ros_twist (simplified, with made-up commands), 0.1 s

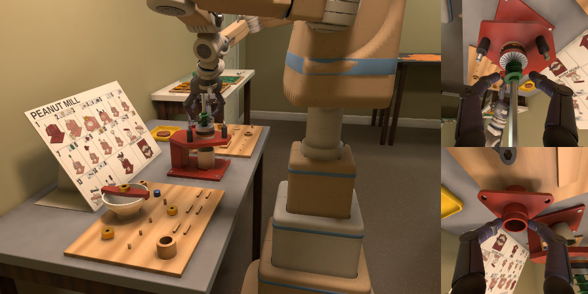R 449 -164 88, 20 37 -91, -87 49 0, 40, tips 0 -28 146, 0 29 146. L 361 17 191, 21 -38 -90, 87 50 -1, 51, tips 0 34 146, 0 -33 146. Base. Camera 64 969 478, 23 -90 -37, -97 -24 -2

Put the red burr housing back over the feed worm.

right_twist: {linear: {x: 0.000, y: 0.000, z: 0.000}, angular: {x: 0.00, y: 0.00, z: 0.00}}
right_gripper: {position: 0.025}
right_thumb: {thumb_x: 0.000, thumb_y: 0.012, thumb_z: 0.001}
right_index: {index_x: 0.000, index_y: -0.020, index_z: 0.000}
left_twist: {linear: {x: -0.010, y: 0.019, z: 0.030}, angular: {x: 0.00, y: 0.00, z: 0.00}}
left_gripper: {position: 0.050}
left_thumb: {thumb_x: 0.000, thumb_y: 0.000, thumb_z: 0.000}
left_index: {index_x: 0.000, index_y: 0.000, index_z: 0.000}
cmd_vel: {linear: {x: 0.000, y: 0.000}, angular: {z: 0.00}}
